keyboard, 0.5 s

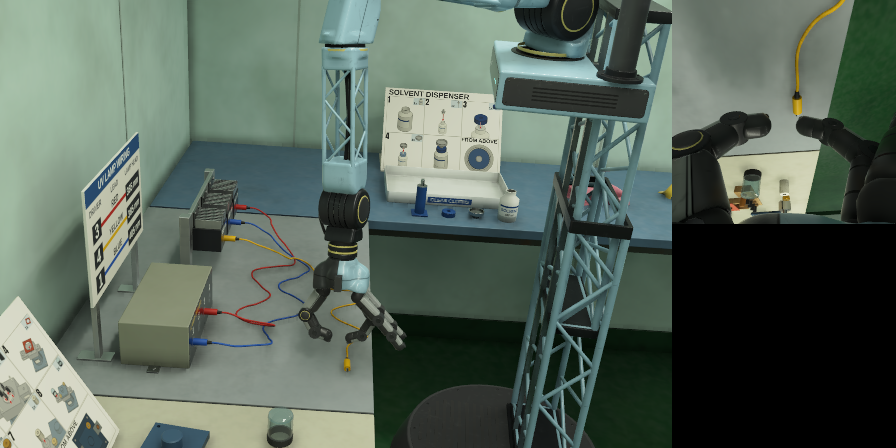R 57 842 1301, 2 97 -23, 99 -5 -13, 26, tips 0 -26 157, 30 124 157, 0 23 160, -30 125 157. Camera 898, 2 41 91, 100 -6 0

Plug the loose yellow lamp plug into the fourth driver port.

> d18 f6 s1 i3 q7 j1
